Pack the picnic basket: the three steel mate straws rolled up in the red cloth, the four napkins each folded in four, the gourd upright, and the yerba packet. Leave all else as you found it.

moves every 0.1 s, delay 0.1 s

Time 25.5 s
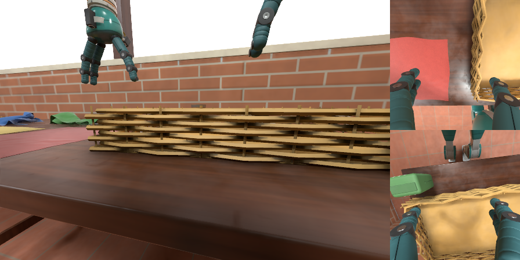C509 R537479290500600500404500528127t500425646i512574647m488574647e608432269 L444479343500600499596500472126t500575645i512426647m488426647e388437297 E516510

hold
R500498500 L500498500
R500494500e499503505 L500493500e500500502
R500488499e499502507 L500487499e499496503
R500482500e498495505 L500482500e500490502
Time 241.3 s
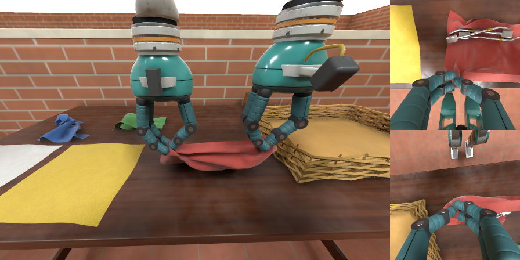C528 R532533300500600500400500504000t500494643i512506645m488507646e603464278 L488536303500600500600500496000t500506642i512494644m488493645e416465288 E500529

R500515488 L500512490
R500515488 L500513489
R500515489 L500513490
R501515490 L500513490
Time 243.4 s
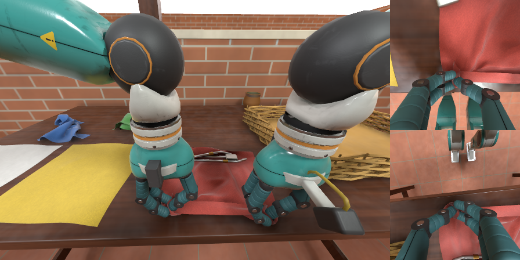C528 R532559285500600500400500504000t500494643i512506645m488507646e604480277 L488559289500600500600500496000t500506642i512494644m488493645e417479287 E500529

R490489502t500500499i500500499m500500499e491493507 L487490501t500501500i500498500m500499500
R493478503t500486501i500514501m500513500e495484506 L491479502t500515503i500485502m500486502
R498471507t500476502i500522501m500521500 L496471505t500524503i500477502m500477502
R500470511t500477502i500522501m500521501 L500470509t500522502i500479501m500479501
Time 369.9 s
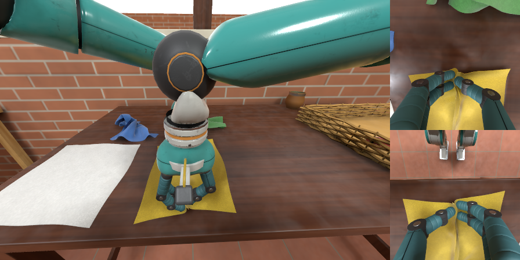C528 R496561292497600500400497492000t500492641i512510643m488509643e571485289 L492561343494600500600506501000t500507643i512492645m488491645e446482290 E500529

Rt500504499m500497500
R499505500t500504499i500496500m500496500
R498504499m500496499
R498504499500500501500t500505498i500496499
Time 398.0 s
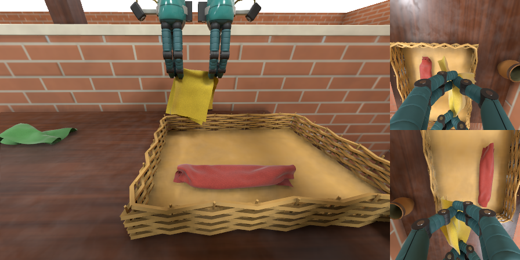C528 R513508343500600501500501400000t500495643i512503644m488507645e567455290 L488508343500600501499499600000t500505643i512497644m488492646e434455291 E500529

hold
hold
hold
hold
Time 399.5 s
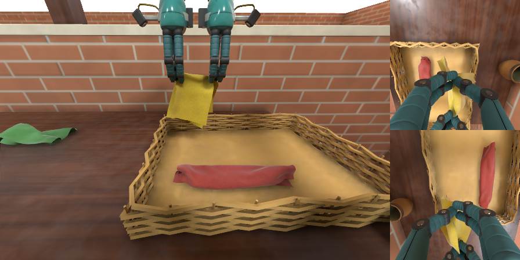C528 R514511343500600501500501400000t500495643i512503644m488507645e567457291 L488511343500600501499499600000t500505643i512497644m488492646e435457291 E500529

R502518503500499500500 L502518502
R501518504501499500500 L501518503
R500518505502500500500 L501517504502500499500
R500517507504500500500 L500516507505500499500
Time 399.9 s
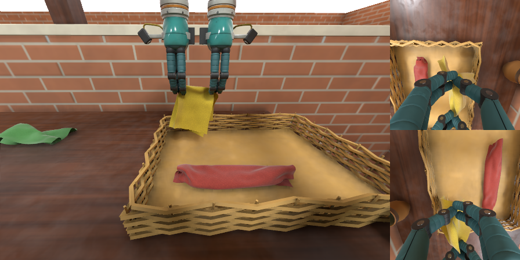C528 R514519344500600501501501400000t500495643i512503644m488507645e567461291 L489519344500600501499499600000t500505643i512497644m488492646e436461291 E500529

R500515509506500500500 L499515509507500500500
R500512511508500500500 L500513511508500500500
R500511513510500501500 L500511513509500500500
R500508515510500501500 L500508515509500500500
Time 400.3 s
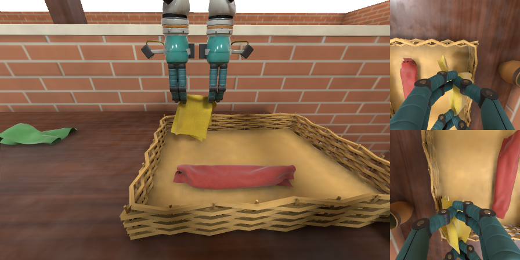C528 R514526348500600509501509400000t500495643i512503644m488507645e568465291 L489526348500599510499490599000t500505643i512497644m488492646e434465291 E500529

R501506516510500500500 L500506515509500500500
R500504513508500500500 L500504513508500500500
R500503509506500500500e500498500 L500502510506500500500
R500501505 L500501505
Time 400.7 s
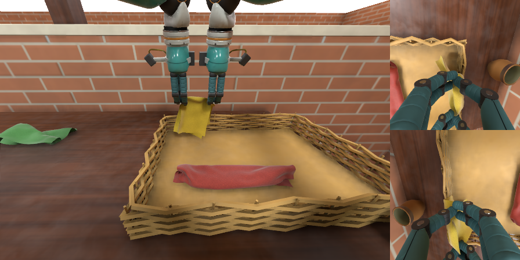C528 R514529355500597523501523403000t500495643i512503644m488507645e570466291 L489529354500597523499477597000t500505643i512497644m488492646e434466291 E500529

L500500501501500500500
L500501500
hold
hold
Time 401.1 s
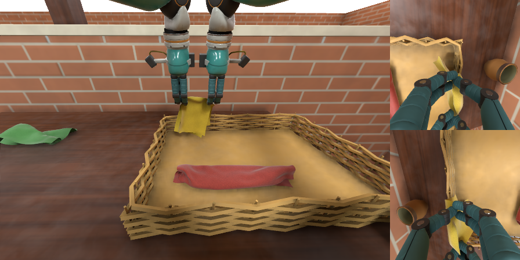C528 R514529356500597526501526403000t500495643i512503644m488507645e570466291 L489529356500597526499474597000t500505643i512497644m488492646e434466291 E500529

hold
hold
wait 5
R500500501
R500501503503500500500 L500501503503500500500
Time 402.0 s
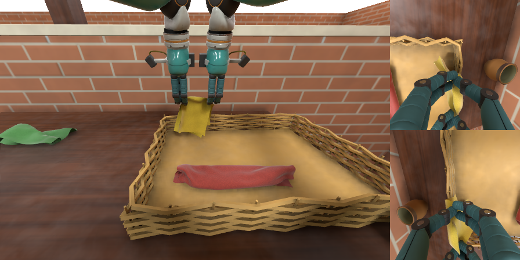C528 R514529356500597526501526403000t500495643i512503644m488507645e570466291 L489529356500597526499474597000t500505643i512497644m488492646e434466291 E500529

R500502505506500500500 L500502505506499500500
R501504504509501500500 L500505503509499500500
R500505500510501501500 L500506500510500500500
R500506493507500501500 L500506493507500500500
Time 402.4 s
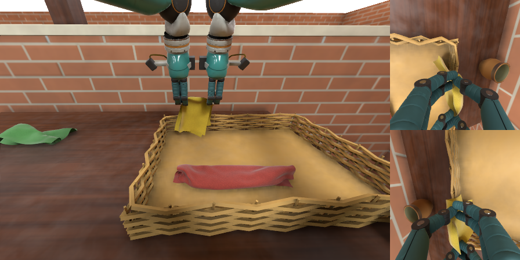C528 R514530358500593536501536407000t500495643i512503644m488507645e572466290 L489531357500593536499464593000t500505643i512497644m488492646e432466291 E500529

R500505488 L500504488
R501505486501500500500 L500505486501500500500
R501506485 L500506485
R500507486 L500507486
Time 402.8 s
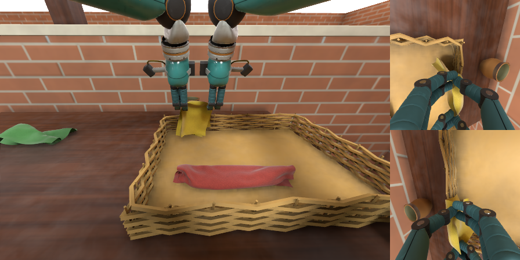C528 R515533353499591540500540409000t500495643i512503644m488507645e577467289 L489533353500591540499460591000t500505643i512497644m488492646e427467290 E500529

R500506487499500500500 L500507487499500500500
R500507487498500500500 L500508487498500500500
R500508487 L500508487498500500500
R501509487498500500500 L500508487498500500500
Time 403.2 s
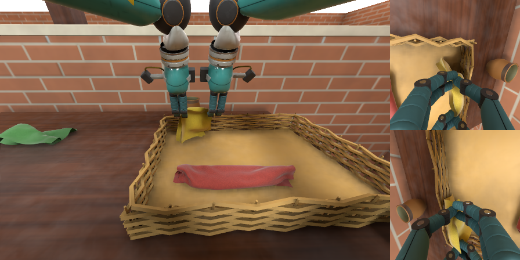C528 R515536347499592539500539408000t500495643i512503644m488507645e580468289 L489536347500592539499461592000t500505643i512497644m488492646e425468290 E500529

R501509487 L500508488
R500509488498500500500 L500509488498500500500
R500510489497500499500 L500510488497500500500
R500510489496500500500 L500510489496500500500
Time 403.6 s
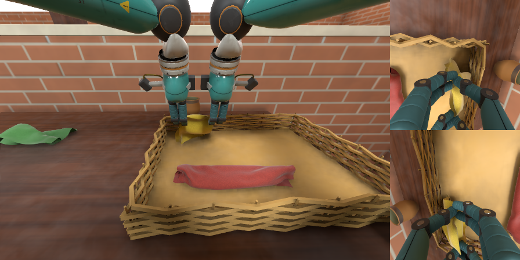C528 R515540341499593536500536407000t500495643i512503644m488507645e581470288 L489540341500593536499464593000t500505643i512497644m488492646e423470289 E500529

R499511489496500500500 L500511490496500500500
R500511490497500500500 L500511490497500500500
R500511490497500500500 L500511489497500500500
R501511491497500500500 L500512490496500500500
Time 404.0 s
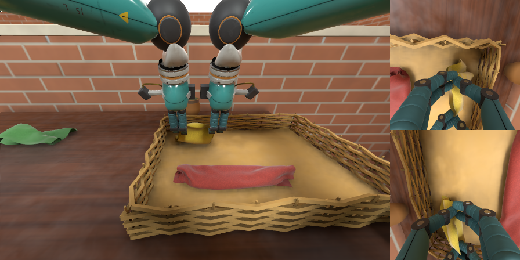C528 R515545336500595532501532405000t500495643i512503644m488507645e582472288 L489545336500595532499468595000t500505643i512497644m488492646e423472289 E500529

R500512491496500500500 L500512491496500500500
R500513491495500500500 L500512491495500500500
R500512491494500500500e498503501 L501512491495500500500
R500512492494500500500 L500512492495500500500
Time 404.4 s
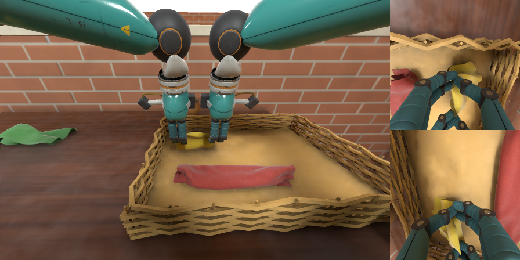C528 R515550332500597525501525403000t500495643i512503644m488507645e582475288 L489550332500597525498475597000t500505643i512497644m488492646e423475289 E500529

R500511493495500500500 L500512492495500500500
R500509493496500500500 L500509494496500500500
R500507495497500500500 L500507496497500500500
R500504498 L500504498498500500500
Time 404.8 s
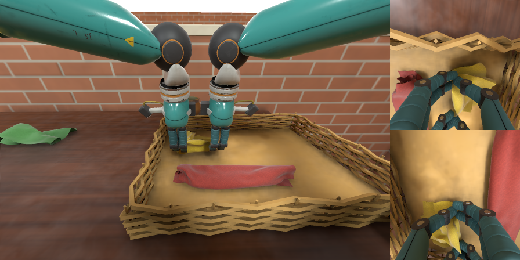C528 R515554329500598518501518402000t500495643i512503644m488507645e581477288 L489554329500598519498481598000t500505643i512497644m488492646e423478289 E500529

hold
hold
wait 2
R500502499 L499502499
R500504497 L499504497
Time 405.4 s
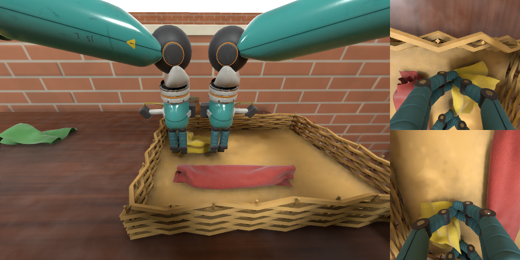C528 R515555329500598517501517402000t500495643i512503644m488507645e581477288 L489555328500598517498483598000t500505643i512497644m488492646e423479289 E500529

R500504496t500504499i500498500m500494498 L499505496499500500500t500496498i500502499m500506497
R500503497499499499500t500496501i500505501m500501500 L500504497498500500500t500504501i500495501m500500499
R500502499497499499500t500489502i500511502m500507501 L500502499497500500500t500511502i500489502m500494500
R500500500496500500500t500491502i500508502m500506501 L500500500497501500500t500510502i500491502
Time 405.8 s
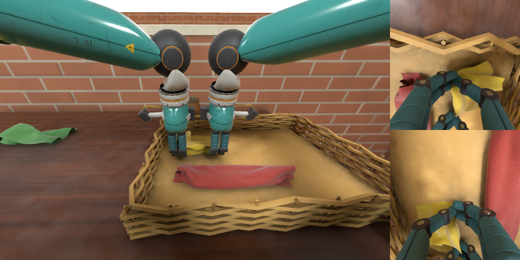C528 R515556327500599517501517401000t500495643i512505645m488508646e581478288 L489557327500599516499484599000t500506643i512496644m488491646e423480289 E500529

R500498501496500501500t500487502i500512502m500511501 L500498500497500500500t500515502i500488502m500488501
R499497500497500500500t500495501i500505501m500505501 L501497500496500500500t500506501i500494501m500494501
R500496499497500500500t500492500i500508500m500508500 L501495500496500500500t500507500i500492500m500493500
R500493498496500500500t500497500i500504500m500503500 L500493499497500500500t500503500i500495500
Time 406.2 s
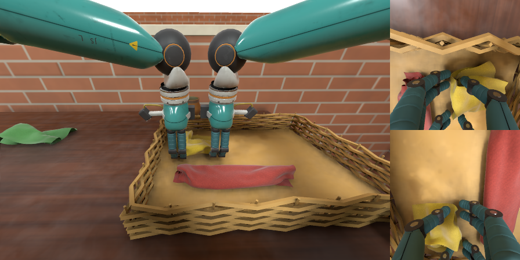C528 R515556327500599511501511401019t500482646i512517647m488517647e580478288 L489556327500599511499489599021t500520646i512483647m488482647e424480289 E500529

R500492498497500500500t500495500i500506500m500505500 L500491497497500500500t500504500i500495500m500496500
R499491497498500500500 L499491497t500503500i500496500m500497500
R500493497498500500500t500497500m500503500 L500493498498500500500
R500495498 L500495498
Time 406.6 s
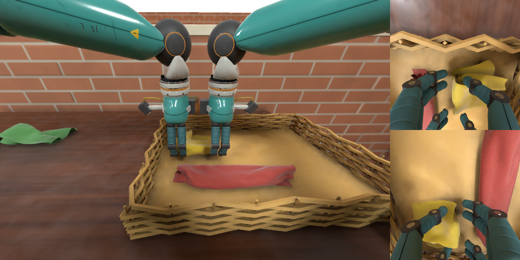C528 R515553326500600507501507400029t500477646i512522647m488522647e579477288 L489553326500600507499493600030t500524645i512478647m488478646e424478289 E500529

Lm500499500
R500499500
hold
hold
R500493500499500500500t500499500i500501500m500501500 L500494500499500500500i500499500m500499500
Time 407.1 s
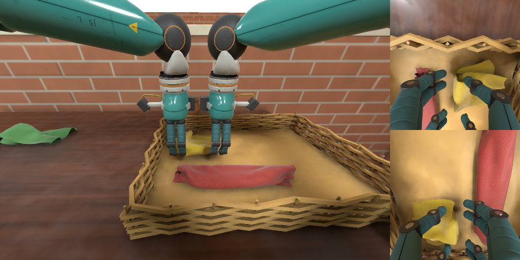C528 R515551325500600506501506400032t500475646i512524647m488523647e580476288 L489551325500600505499495600032t500525645i512476647m488476647e424477289 E500529

R500486500497500499500t500498500i500502500m500502500 L500486500497500500500t500502500i500498500m500498500
R500478500496500499500 L500478501496500500500
R500473500496500500500t500498500i500503500m500503500 L500473501496500500500t500503500i500498500m500497500
R501470502t500498500 L500471502m500498500
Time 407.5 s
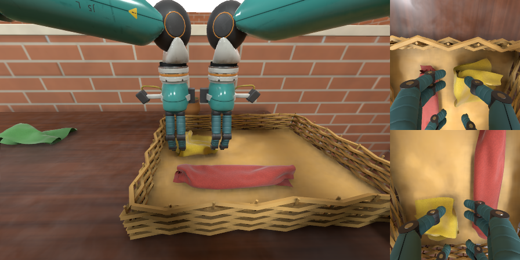C528 R515546325501600502501502400035t500474646i512525647m488525647e579473289 L489546325500600502499498600035t500526645i512475647m488475647e424474290 E500529

R500470503499500500500t500497500i500503500m500503500 L500469503t500502500i500497500m500498500
R500470504t500498500e498482501 L500470504i500498500
R500472506t500498500e497482501 L501472506t500502500i500498500m500498500
R500477506 L500478506
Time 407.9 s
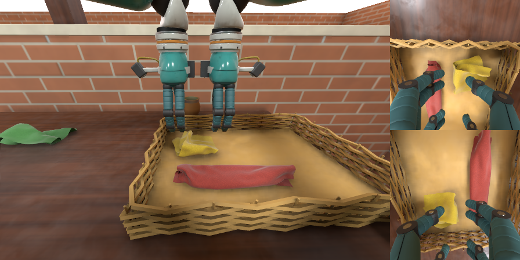C528 R515532327500600500501500400040t500471646i512528647m488528647e579466289 L489532326500600500499500600040t500529645i512472647m488473647e424468290 E500529

R500484505 L500484504t500501500
R500492503 L500491503
hold
R500500500
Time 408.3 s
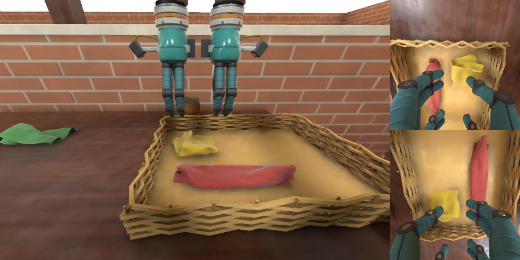C528 R515525329500600500501500400042t500470646i512528647m488528647e578462289 L489525328500600500499500600042t500530645i512471647m488471647e425464290 E500529

hold
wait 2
E508499
E530496
E562493
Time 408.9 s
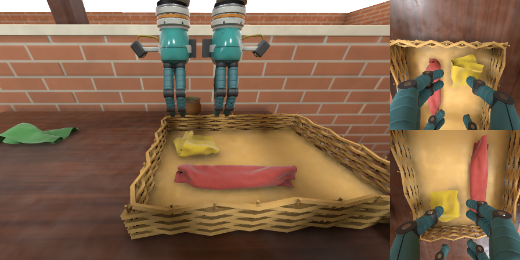C528 R517525328500600500499500400042t500470646i512528647m488528647e579462288 L491525329500600500501500600042t500530645i512471647m488471647e427464291 E501529

E595489
E619487
E630486
E625486
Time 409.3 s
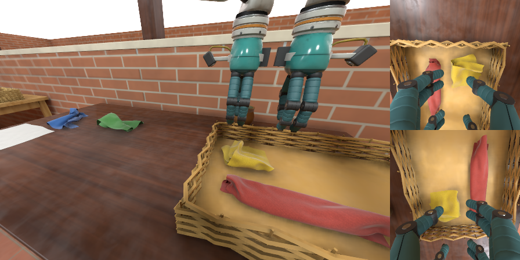C525 R555526313500600500459500409042t500470646i512528647m488528647e596463251 L532526324500600500541500591042t500530645i512471647m488471647e458465316 E525526

E606488
E573492
hold
hold
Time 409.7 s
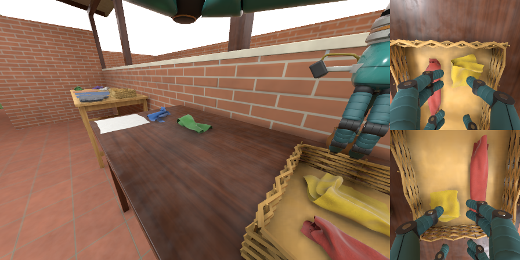C523 R585527282500600500425500434042t500470646i512528647m488528647e596464208 L569527301500600500576500565042t500530645i512471647m488471647e498466325 E550523

hold
hold
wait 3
E492501
E470503
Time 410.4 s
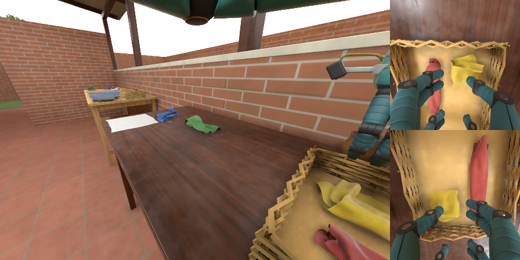C522 R587527279500600500422500437042t500470646i512528647m488528647e596464205 L571527299500600500578500563042t500530645i512471647m488471647e501466325 E552523

E437507
E405510
E381513
E370514
